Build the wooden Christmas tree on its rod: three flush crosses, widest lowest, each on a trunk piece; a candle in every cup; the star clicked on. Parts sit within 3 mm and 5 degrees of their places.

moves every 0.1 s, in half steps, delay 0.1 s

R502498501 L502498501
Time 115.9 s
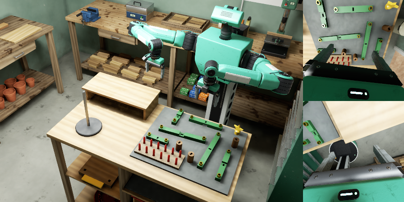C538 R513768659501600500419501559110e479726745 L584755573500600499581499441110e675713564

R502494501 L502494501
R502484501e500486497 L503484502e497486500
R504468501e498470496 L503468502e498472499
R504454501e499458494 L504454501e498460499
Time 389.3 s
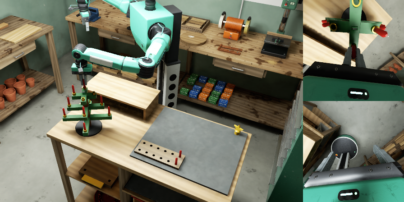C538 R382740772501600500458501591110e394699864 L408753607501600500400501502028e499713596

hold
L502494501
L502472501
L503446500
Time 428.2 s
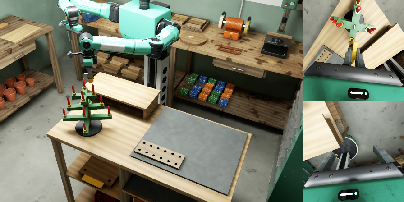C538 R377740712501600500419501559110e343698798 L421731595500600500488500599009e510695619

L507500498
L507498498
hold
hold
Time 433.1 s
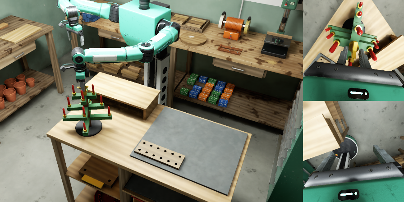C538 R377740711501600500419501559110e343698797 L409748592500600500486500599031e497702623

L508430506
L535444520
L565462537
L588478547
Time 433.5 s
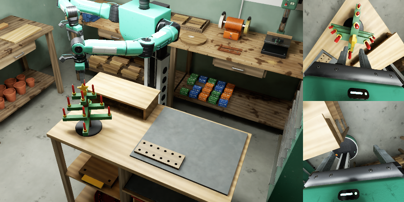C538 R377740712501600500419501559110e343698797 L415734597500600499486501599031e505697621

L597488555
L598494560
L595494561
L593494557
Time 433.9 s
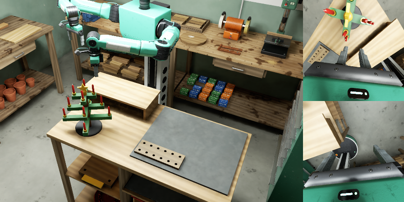C538 R377740711501600500419501559110e343698798 L436732609499600499486501599031e527697615

L590494554
L575496544
L555498534
L529498518
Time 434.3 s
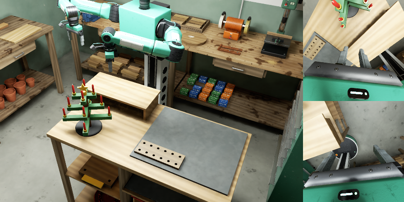C538 R378740711501600500419501559110e343698797 L450731617499600499486501599031e542698613

hold
hold
hold
L503500502
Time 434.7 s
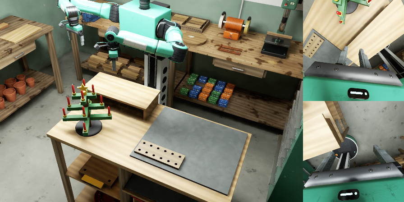C538 R377740711501600500419501559110e343698797 L452731618500600499486500599031e543698613

hold
hold
hold
hold
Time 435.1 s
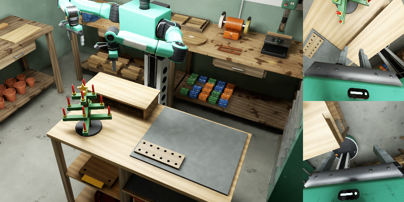C538 R377740711501600500419501559110e343698797 L452731619500600500486500599031e543698613

hold
hold
hold
hold
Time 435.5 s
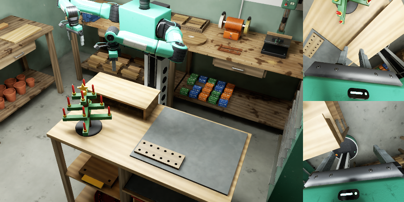C538 R377740711501600500419501559110e343698797 L452731618500600500486500599031e543698613

hold
hold
hold
hold
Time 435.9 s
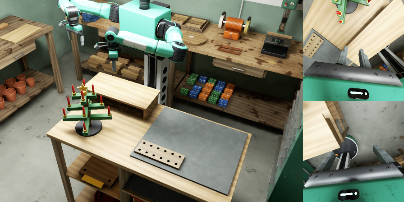C538 R377740711501600500419501559110e343698797 L452731619500600500486500599031e543698613

done
